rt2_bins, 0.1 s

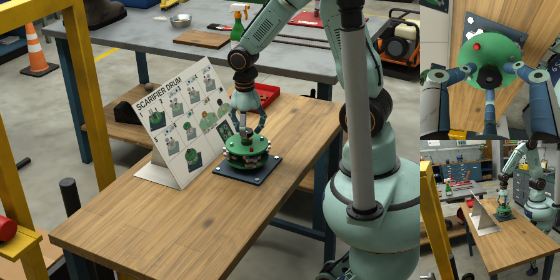R 338 7 131, 0 0 -100, -97 23 0, 51, tips 0 -33 147, 29 16 147, -29 17 146. Base. Camera -364 1314 975, 47 -73 -50, -86 -51 -7

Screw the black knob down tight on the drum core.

0 128 128 128 128 128 128 166 128 130 128 126 127 128 130 127 128 128 128 128
